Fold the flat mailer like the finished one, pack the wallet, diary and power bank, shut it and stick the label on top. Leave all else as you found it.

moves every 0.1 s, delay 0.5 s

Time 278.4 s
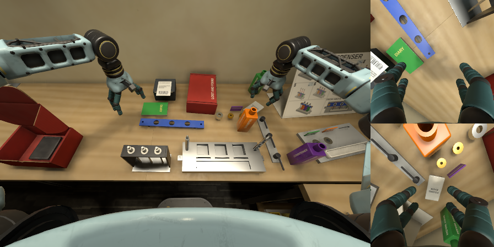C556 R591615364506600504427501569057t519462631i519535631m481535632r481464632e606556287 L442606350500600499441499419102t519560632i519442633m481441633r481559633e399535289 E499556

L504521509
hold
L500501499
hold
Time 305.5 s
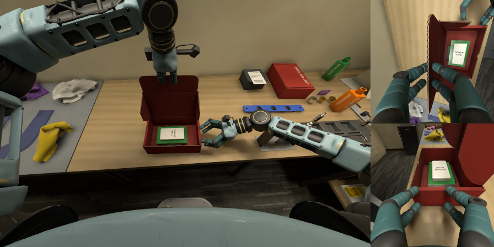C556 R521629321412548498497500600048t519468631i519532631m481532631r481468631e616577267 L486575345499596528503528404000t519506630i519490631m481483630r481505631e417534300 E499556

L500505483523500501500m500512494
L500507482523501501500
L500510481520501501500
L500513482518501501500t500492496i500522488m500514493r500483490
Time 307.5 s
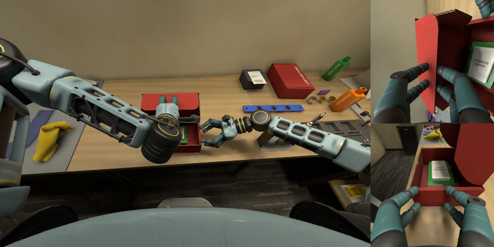C556 R521629321412548498498500600048t518467631i519532631m481532631r481468631e616577267 L487593329498552586502586448004t519506629i519485631m481486628r481505630e419538302 E499556

R500511497500499497500 L500460492470500499500t500500501m500493500r500502501
L499454499468500499500i500498500m500507501
L499453510467500499500i500502500m500515501
L500455521468500499500i500508501m500514501
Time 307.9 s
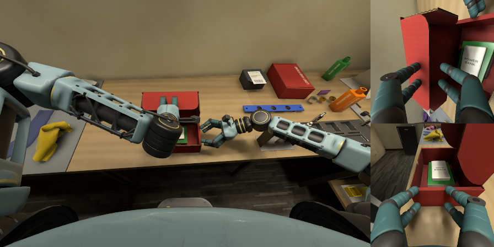C556 R521629321412548498498500600048t519467631i519532631m481532631r481468631e616577267 L487596328498562578502578438046t519528630i519466631m481466631r481526630e417540301 E499556

L500460533471500498500i500510501
Rt497495501i500502500 L500469542474500498500i500509501
L499486549477500498500
L499502550480500499500
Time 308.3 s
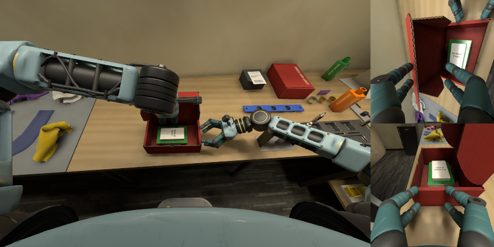C556 R521629321412548498497500600048t519467631i519532631m481532631r481468631e616577267 L486585326497584554502554416060t519533631i519457630m481456631r481533631e412535298 E499556

L499509537487500500500
hold
L499504506
Rt497495500i500502501 L498501501501500500500
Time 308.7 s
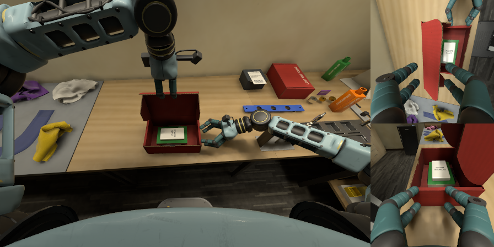C556 R521629321412548498497500600048t519467631i519532631m481532631r481468631e616577267 L486572336499598522503522402051t519532631i519466631m481467631r481532631e415532298 E499556

Ri500502501
hold
Ri500502501
R500510497 L500504496
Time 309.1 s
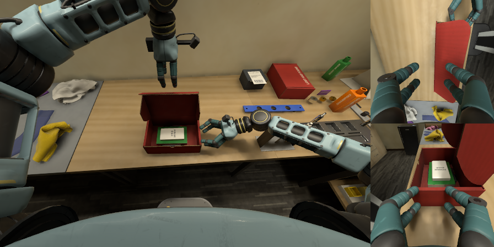C556 R521629320412548497497500600049t519467631i519532631m481532631r481468631e616577267 L486574347499600506503506400049t519532631i519467631m481467631r481532631e424535302 E499556

L501510488e493501498
L501516482499500500500
L501520479497500500500
L500523480494500500500
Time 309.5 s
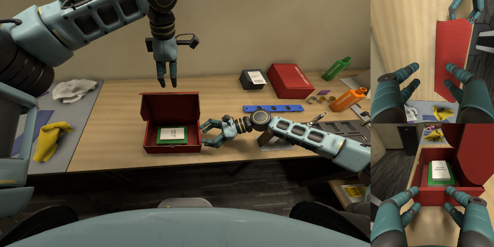C556 R521629321412548498497500600049t519467631i519532631m481532631r481468631e616577267 L486574347500600507503507400049t519532631i519467631m481467631r481532631e424535302 E499556

L500526481491500500500
L500528484491500499500
L500529487
Ri500503501 L500529488498500500500
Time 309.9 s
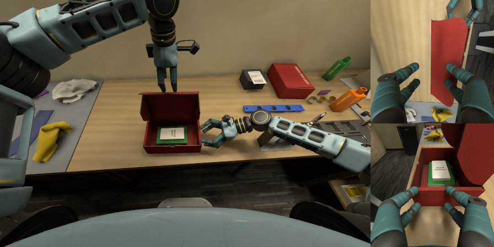C556 R521629321412548498498500600049t519467631i519532631m481532631r481468631e616577267 L486577343500600507503507400049t519532631i519467631m481467631r481532631e422535302 E499556

L500528488503500500500
L500527486507500500500t500501500
L500525484509500500500e488503496
L500524482511500501500e489502496
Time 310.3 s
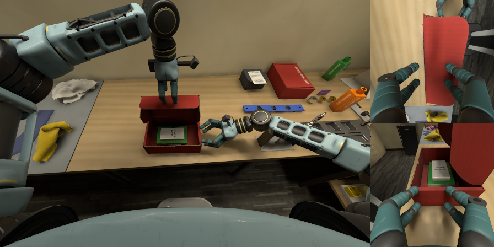C556 R521629321412548498498500600049t519468631i519532631m481532631r481468631e616577267 L486585337500600498503498400049t519532631i519467631m481467631r481532631e420539302 E499556

L500523481513500501500
L500523481515500501500
Rt498495501 L500523482517500500500
L500524483518500500500t500499500
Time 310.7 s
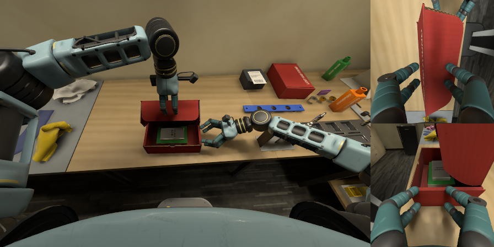C556 R521629321412548498498500600049t519468631i519532631m481532631r481468631e616577267 L486594332500600501503501400049t519533631i519467631m481467631r481532631e417543302 E499556

L501524483519501500500
L500524484519501501500
Rt497494501 L500522486519500501500
L500521488519500500500m500501499
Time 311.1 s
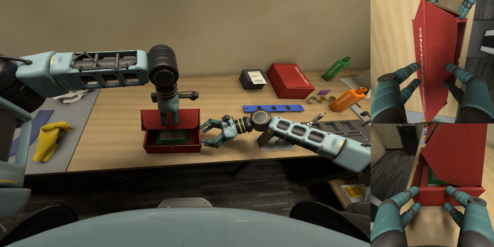C556 R521629321412548498498500600049t519468631i519532631m481532631r481468631e616577267 L487602326499599516503516401050t519533631i519467631m481467631r481533631e413544300 E499556

L500521490519500500500e512509505
Ri500502501e499500502 L500521490518500500500t500498500e515509507
L500521490517500501500m500502500
L500517489508500500500t500504500i500496500m500496500r500504500
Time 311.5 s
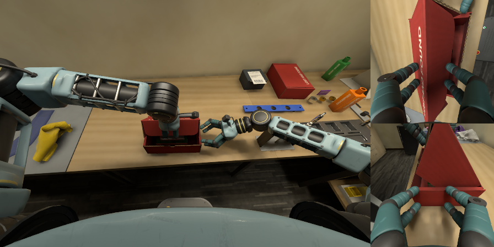C556 R521629321412548498497499600048t519468631i519533631m481532631r481468631e616577267 L487610321499593537502537407050t519533631i519467631m481467631r481533631e412546300 E499556

Rt497493501 L500511487493500500500i500495500r500505500
L500505489479500499500t500505500m500496500r500505500
L500503491471500499500
L500505493468500499500r500504500
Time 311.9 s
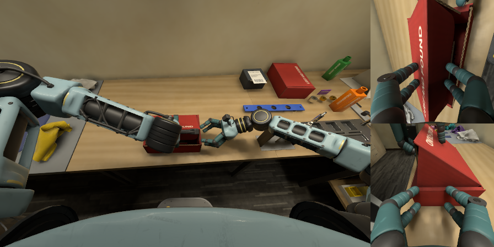C556 R521628321412548498497500600048t519468631i519533631m481532631r481468631e616577267 L487616318498583556502556417050t519533631i519467631m481467631r481533631e415549302 E499556

L500506495467500499500t500501500m500503500r500501500e490503496
Rt497494500 L500508497469500499500t500499500i500503501r500499500e494504498
L500512498472500498500i500504501m500504500
Ri500503500 L501512499479500498500i500505500m500504500
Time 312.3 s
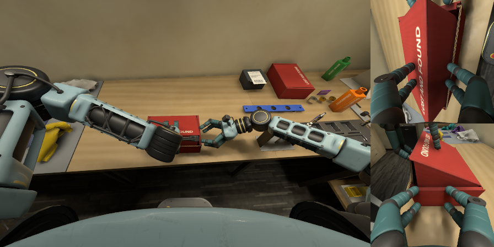C556 R521629321412548498497500600048t519468631i519532631m481532631r481468631e616577267 L487620313498587550502550413060t519536631i519460631m481460631r481536631e417552302 E499556

Li500506500
Lm500501500
L500501499498500500500i500505500
Li500505500
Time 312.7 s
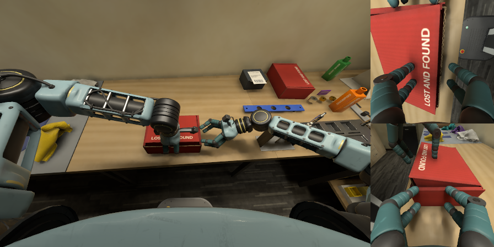C556 R521628321412548498497500600048t519468631i519532631m481532631r481468631e616577267 L487622311499599515502515401063t519538631i519459631m481460631r481538631e413552301 E499556

Li500506500
hold
R500508497 L499499500
R501498497 L499487500
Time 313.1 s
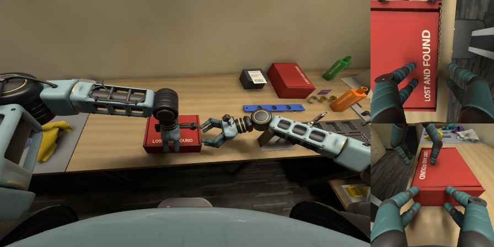C556 R521628321412548498497500600049t519468631i519532631m481532631r481468631e616576267 L487624310500600501503501400060t519537631i519461631m481463631r481537631e413554300 E499556

R505487500501500497500t498502501i500496501m500494500r500506500 L498475501501502500500t500494500i500508500m500506500r500494500
R519483512505503493500t500511501i500489501m500488500r500512500 L491472505504512497500t500488500i500513500m500512500r500488500
R534483526510507488500t501512500i500488500m500488500r500512500 L483479508508524493500t500488500i500512500m500512500r500488500
R544488536512509485500t502507499i500494499m500494499r500506499e509476494 L475486511511532490500t500488500i500512500m500512500r500488500
R548491541513510483500t501503499i500497499 L472490512512536489500t500488500i500512500m500512500r500488500
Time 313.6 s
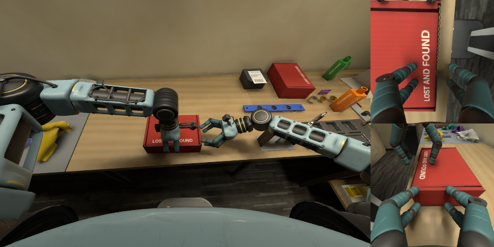C556 R521628320412548498497500600049t519468631i519533631m481532631r481468631e616576267 L487623310500600500503500400057t519537631i519464631m481463631r481537631e413554300 E499556

R549492543513510484500t500510497i500486496m500487496r500513496 L471491513512537489500t500489500i500505500m500511500r500488500
R549492543513511484500t500503500i500497500m500498500r500502500 L471492513512537489500t500495500i500505500m500505500r500495500
R550491542513511484500t500507498i500489497m500489497r500511497 L471491513512537489500t500497500i500503500m500505500r500495500
R550490542513511484500t500498502i500503502m500504502r500496502 L470490513512537489500t500494498i500512496m500509497r500490497
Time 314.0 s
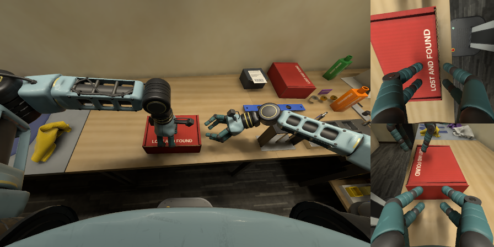C556 R528623325417556505502494600032t518476632i519524632m481522631r481478631e618572265 L484615312505600505486505401034t519526631i519476631m481473631r481527631e407551297 E499556

R549490542513510484500t500498501 L470490512512537489500t500499500i500501500m500502500r500497500
R549490543513510484500i500505502r500494502 L469491513512537489500i500499500
R549491543513510484500 L470491513512537489500t500502501
R550492543513511484500 L469492513513537489500
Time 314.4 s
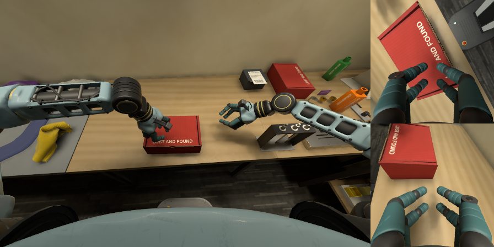C556 R545622340430568523511478597018t518482630i519517630m481516630r481484630e621567263 L475613317523597512449523417015t519515631i519484631m481484631r481517631e392552286 E499556

R550494543514511483500 L469491513513537489500
R549495543514512483500 L471492511512535489500
R549497543515512482500e494500514 L479494508509525492500
R549498543515512482500 L489497504505514496500e500497501
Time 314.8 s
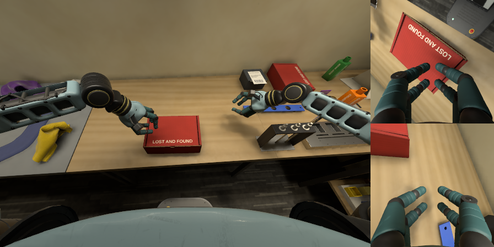C556 R562619355447574541516462591022t518481631i519519631m481519631r481481631e621564263 L465609321541591511424541450010t519514631i519488631m481487631r481513631e381553272 E499556

R549502543516513480500 Le501497502
R549506543517513480500
R547513542518514478500
R542520539517514479500
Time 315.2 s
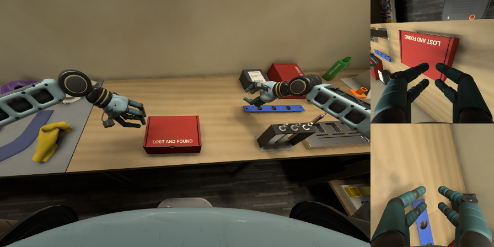C556 R580617371467575558518445581023t518481631i519519631m481519631r481481631e620564266 L455606326555583504417555490012t519514631i519486631m481486631r481513631e377555264 E499556

R527525531513510484500
R513526521
R503519510
R500510503
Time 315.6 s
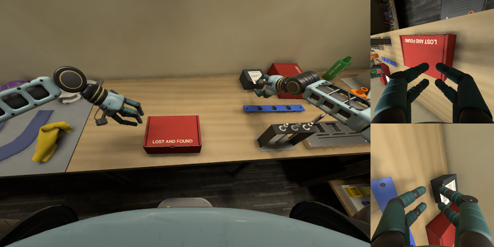C556 R597617386493567574515428567023t518480631i519519631m481519631r481480631e618565271 L454606326557582501418557498012t519514631i519486631m481486631r481513631e377554263 E499556

hold
hold
hold
hold
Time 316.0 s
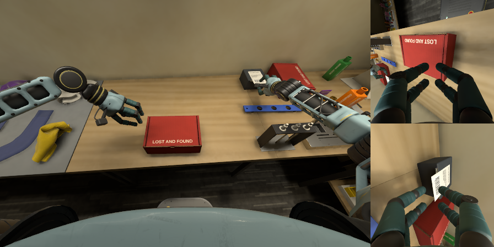C556 R607625396511556582508417556023t518480631i519519631m481519631r481480631e611571277 L454606326557582501418557498012t519514631i519486631m481486631r481513631e377554263 E499556

hold
hold
L500499497
hold
hold
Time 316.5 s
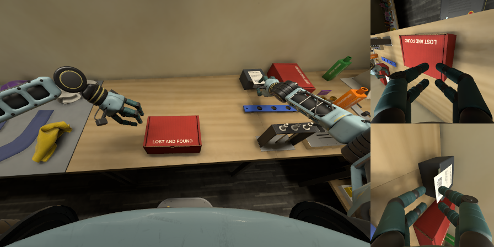C556 R607626397512556582508417555023t518480631i519519631m481519631r481480631e610573279 L454606326557582501418557498012t519514631i519486631m481486631r481513631e377554263 E499556

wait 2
R501501508t500503499i500496499m500496499r500504499
R502502517t500507498i500489497m500490497r500510497
R502503525t500503499i500495499m500495499r500504499
R502502525t500506498i500491497m500491497r500509497
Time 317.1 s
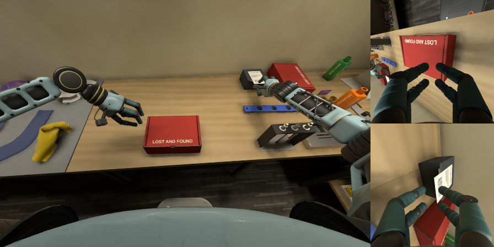C556 R607626397512556582508417555023t518480631i519519631m481519631r481480631e610573279 L454606326557582501418557498012t519514631i519486631m481486631r481513631e377554263 E499556

R501501517t500502501i500498501m500498501r500501501
R500499508r500501502
Rt500501502i500499502m500500502r500500502
Rt500503501i500498501m500498501r500502501
R500499499500501500500t500504500i500496500m500497500r500504500
